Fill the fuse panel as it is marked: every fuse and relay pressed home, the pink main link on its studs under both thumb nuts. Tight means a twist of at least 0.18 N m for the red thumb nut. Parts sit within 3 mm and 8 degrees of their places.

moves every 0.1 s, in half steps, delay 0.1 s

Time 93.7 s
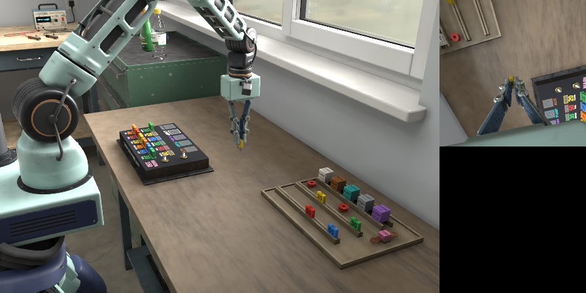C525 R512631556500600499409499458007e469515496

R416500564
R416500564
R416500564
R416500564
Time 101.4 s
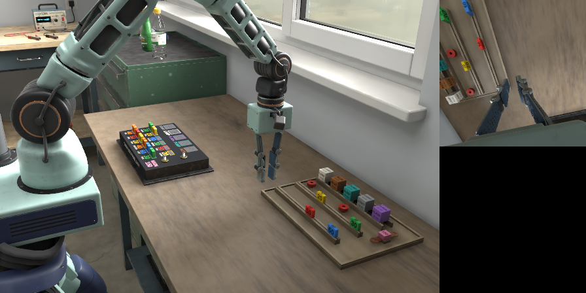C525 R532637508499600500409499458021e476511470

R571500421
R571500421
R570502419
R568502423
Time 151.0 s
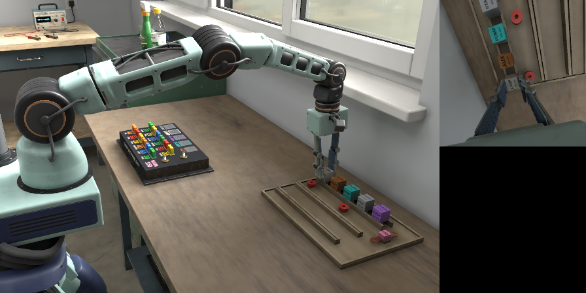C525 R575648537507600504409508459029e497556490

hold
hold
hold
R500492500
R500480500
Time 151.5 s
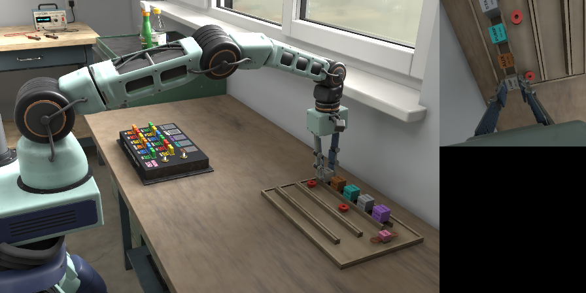C525 R575648537507600504409508459029e497556490

R500460500
R495444502
R476432516499500502500
R452430532
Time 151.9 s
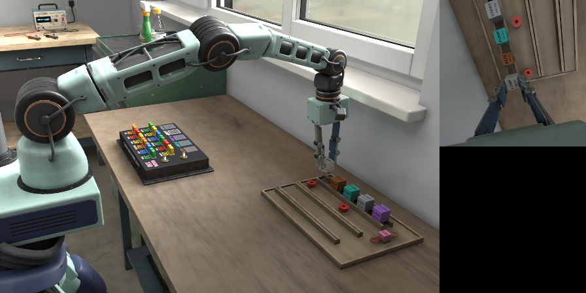C525 R574639537508600504409508459029e496551490

R430448546
R417472551499500502500
R412492558498500504500
R412498558
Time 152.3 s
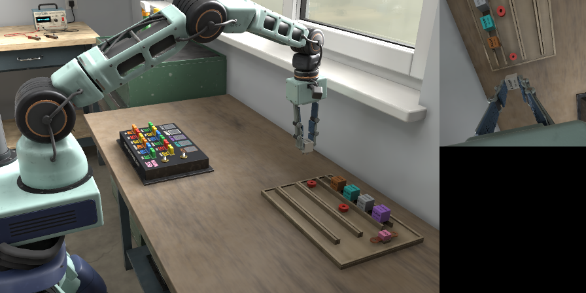C525 R559630547507600503409507459029e489537492

R409500559e468466519
R410498557499500502500e470472520
R412500558
R411500560
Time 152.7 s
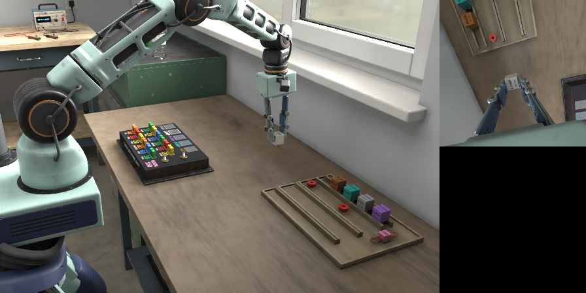C525 R537630562506600502409506459029e480528498

R409500559501500503500
R412498558
R411500560500500504500
R409500559
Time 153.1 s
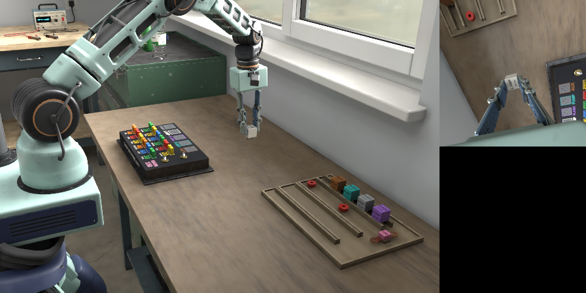C525 R518629575504600502409504459029e473524504

R409500559
R412500558499500502500
R409500559
R412500558
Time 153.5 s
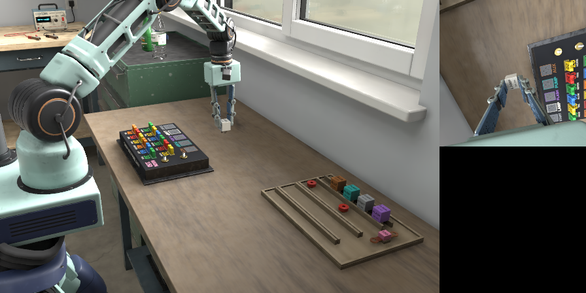C525 R500630586503600501409503459029e467524510

R411500560
R412500558501500503500
R412500558
R412500558
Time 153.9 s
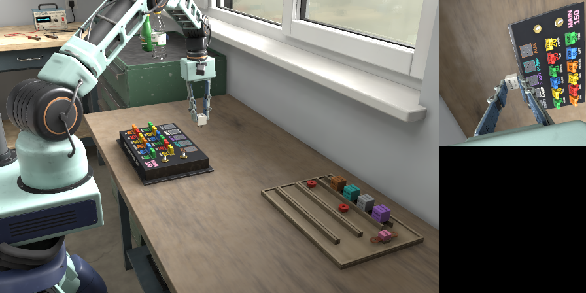C525 R481630598502600501409502459029e459526518

R415506557499500502500
R421512551
R445520537
R464528524
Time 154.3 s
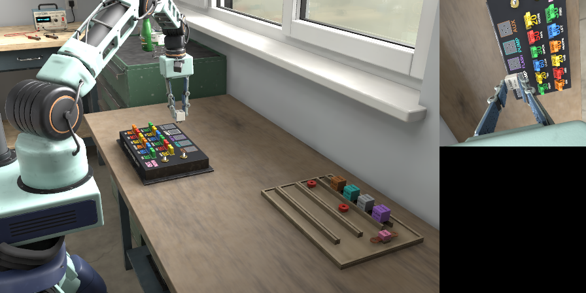C525 R462632611501600500409501459029e450532529

R485528511
R494524504
R500514500
R500508500
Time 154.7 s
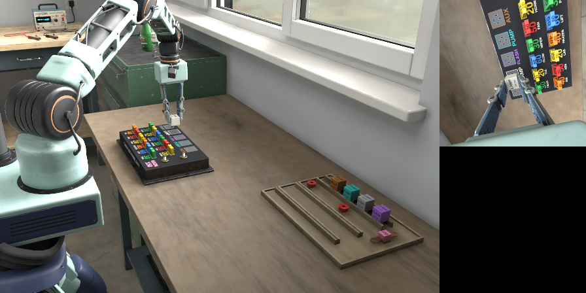C525 R460637612500600500409501459029e449535531

hold
hold
R501500498
hold
hold
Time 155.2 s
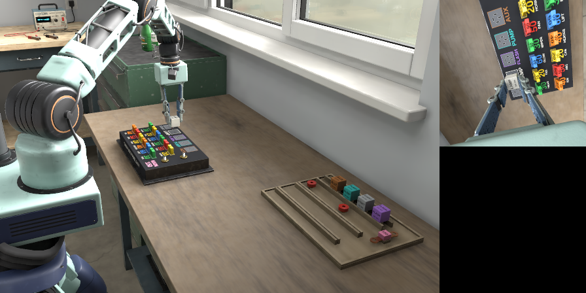C525 R460638612500600500409501459029e449535531

hold
R500506500
R498512499502500496500
R498512499
R500506500
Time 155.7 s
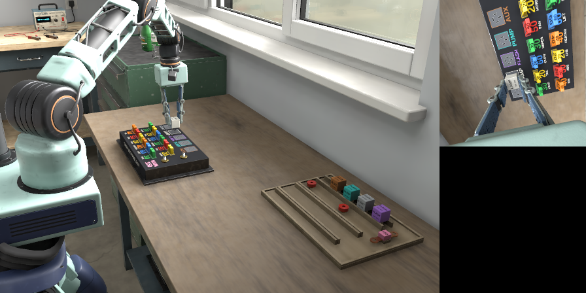C525 R460639612502600501409502459029e449535531

R500508500
R500510500
R500510500
R500510500
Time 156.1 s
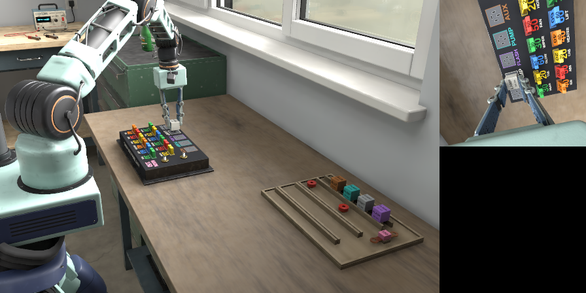C525 R460641612502600501409502459029e449535531

hold
hold
hold
R500522500
R500536500
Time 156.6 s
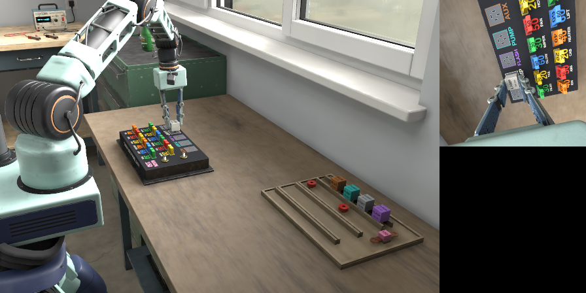C525 R460641612502600501409503459029e449536531

R500540500
R500546500
R500536500
R500528500
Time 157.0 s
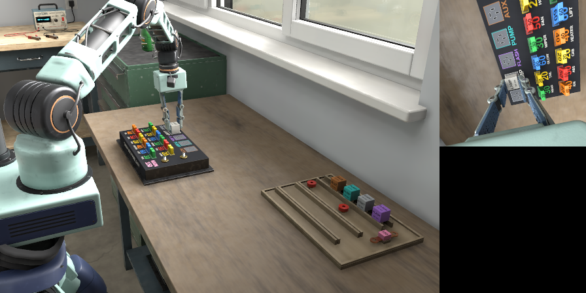C525 R460643612502600501409503459029e449537532

R500514500
R500500500
R500498500
hold
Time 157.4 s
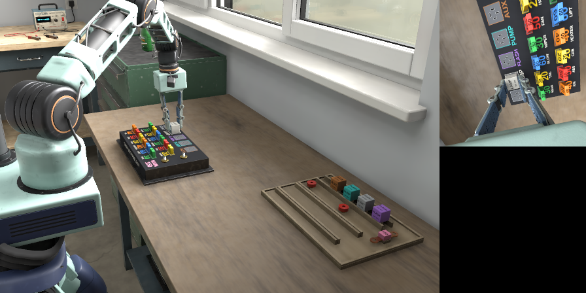C525 R460643612502600501409503459029e449536532

R500496500
hold
R500498500500500500514
hold
hold
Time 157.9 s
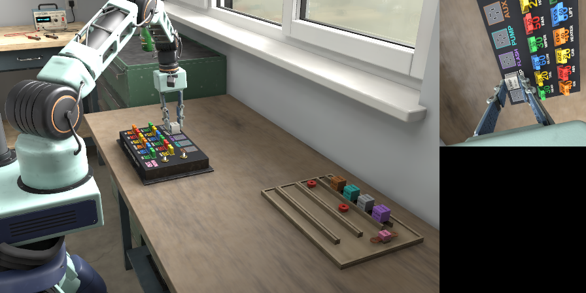C525 R460643612503600501409503459041e449536532

R500498500
R500492500
R500478500
R503466497
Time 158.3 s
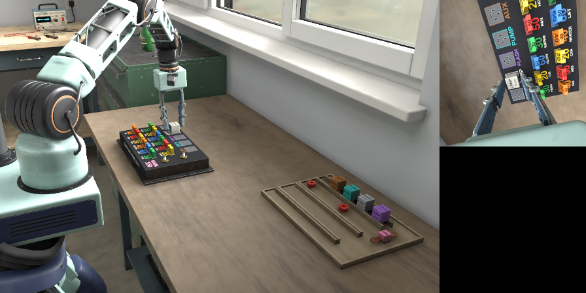C525 R460641612502600501409503459043e449535531

R520464483
R542476463
R565486445
R577494433
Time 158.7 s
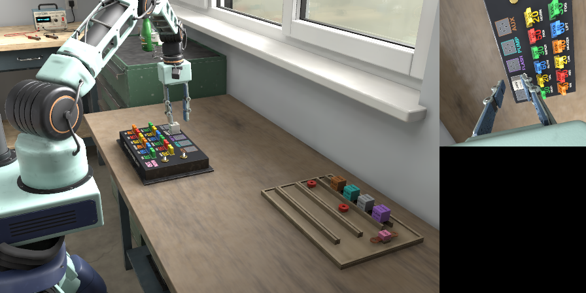C525 R468635605503600501409503459043e452529525

R582498431500500500500
R583500429
R580500430501500498500
R580500430
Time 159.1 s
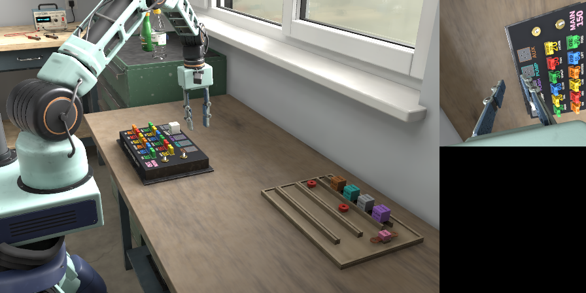C525 R486635590503600502409504459043e461522514

R582500431
R585502430499500497500
R582500431
R580500430
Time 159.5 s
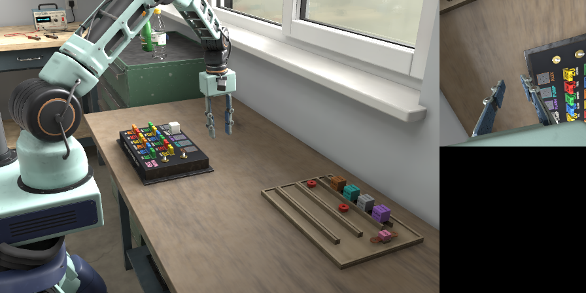C525 R502635576505600503409505458043e466520507

R583500429
R583500429501500498500
R580500430
R583500429499500497500
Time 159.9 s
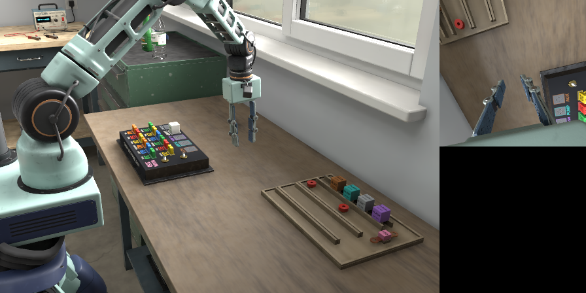C525 R520635561505600503409506458043e473519498

R582500431
R580500430501500498500
R580500430
R582500431
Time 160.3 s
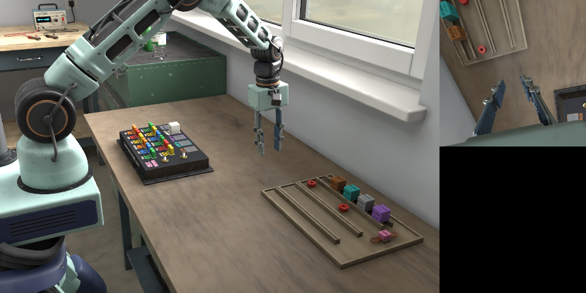C525 R540635544506600504409507458043e481522487

R581500433499500497500
R582502431500500496500
R582500431
R582500431
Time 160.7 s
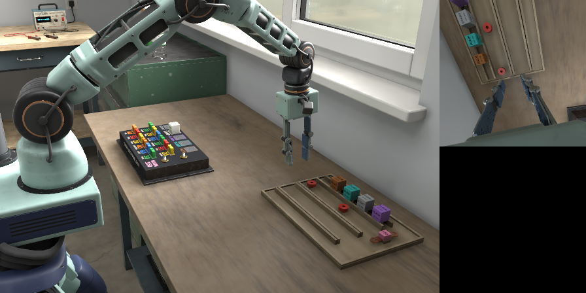C525 R557635529508600504410509458043e488527480

R583500429
R582500431502500496500
R582500431
R581502433
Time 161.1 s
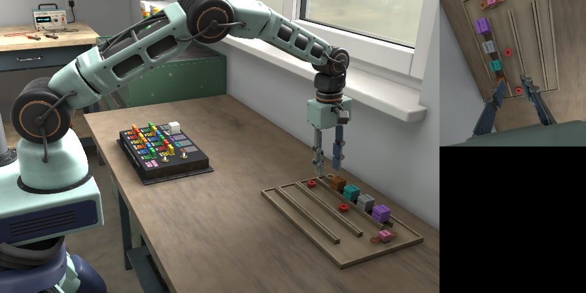C525 R576635513509599505410511458043e495536473

R575506436499500497500
R569508440
R551516457500502496500
R533524475
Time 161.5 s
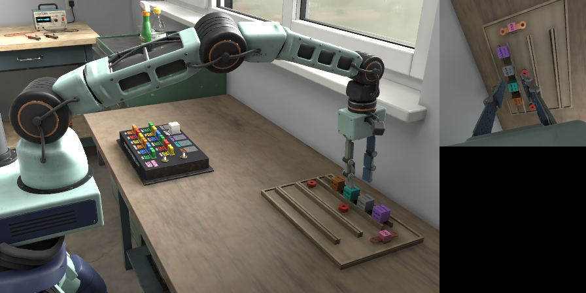C525 R589636501510599505410511459043e500547470

R515520489
R505514498
hold
hold
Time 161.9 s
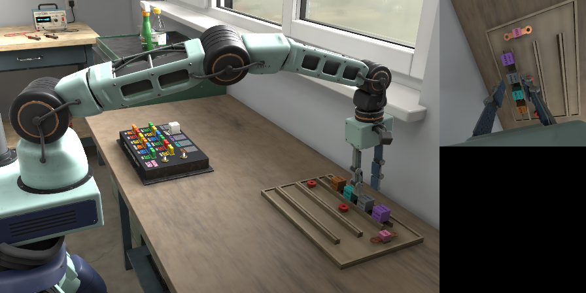C525 R592640499511599505410512459043e502553470

hold
R503508499
R503516499
R502526501
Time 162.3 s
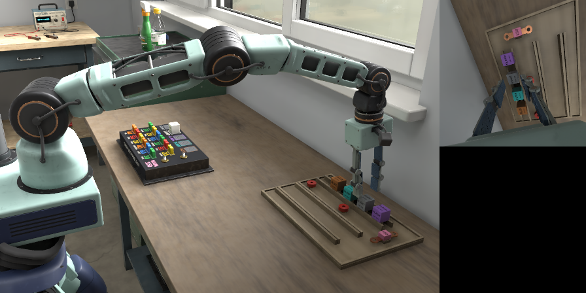C525 R592641499511599505410512459043e502553470

R502530501501500498500
R502528501
R501522498
R500512500
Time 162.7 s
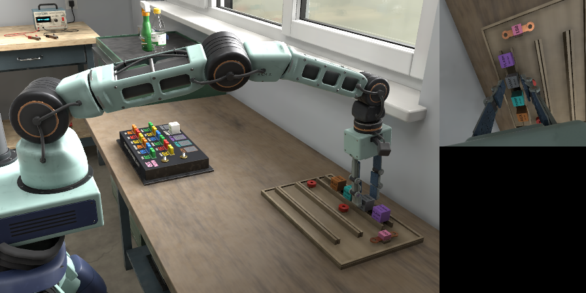C525 R592648499512599505410513459043e503556470

R500506500
hold
R500500500500500500460
R500500500500500500460
R500500500500500500460
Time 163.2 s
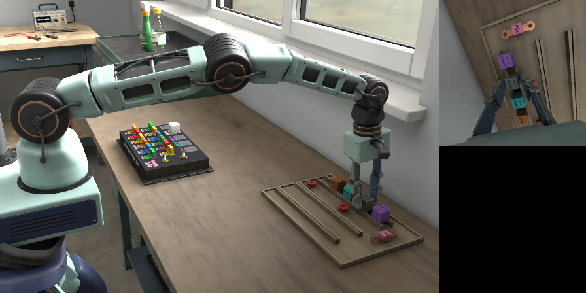C525 R592648499512599505410513459043e503557470

R500500500500500500463
hold
hold
hold
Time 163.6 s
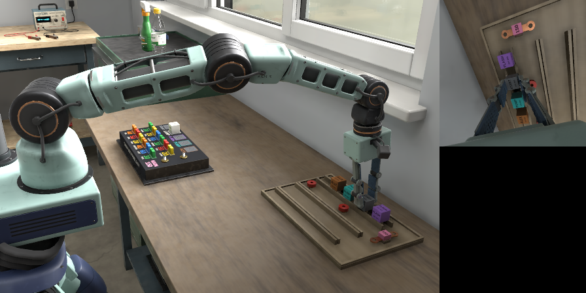C525 R592648499512599505410513459030e503557470

hold
hold
R500492500
R500480500
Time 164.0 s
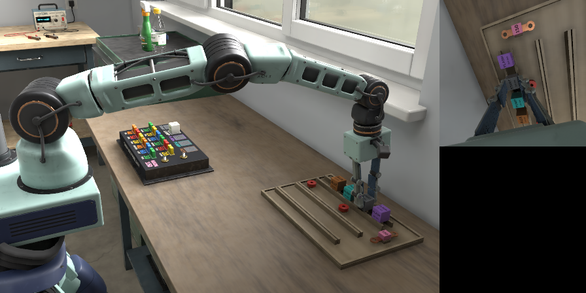C525 R592648499512599505410513459029e503556470

R500460500
R497444503
R479430519
R457426538
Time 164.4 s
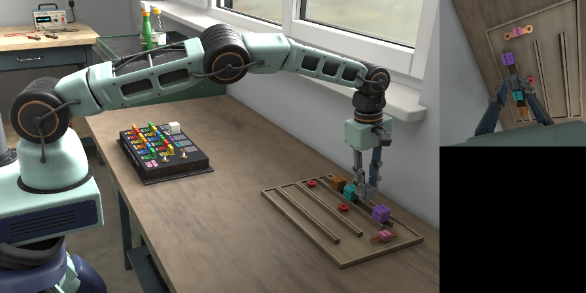C525 R591637501512599505410513459029e500548470

R437444556499500502500e469424506
R426470566
R422490571
R418496574499500502500
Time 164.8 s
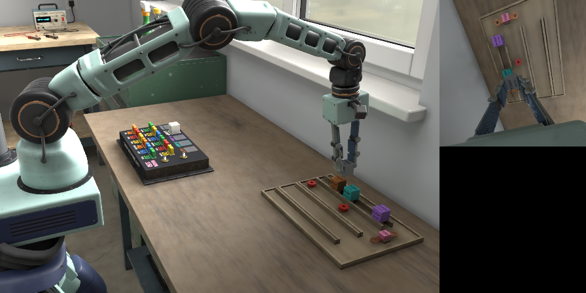C525 R578629512512599505410513459029e495536471

R419500572
R421500573498500504500
R419500572
R421500573
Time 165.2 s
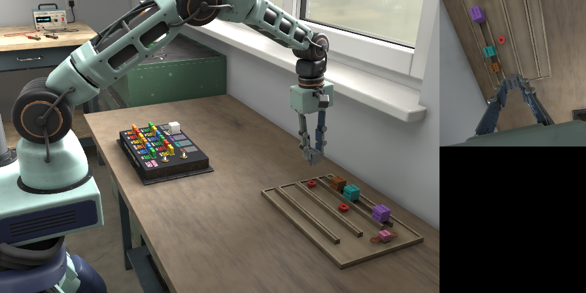C525 R558629530511599503409511459029e486524480

R419500572499500502500
R420500575
R420500575
R419500572499500502500
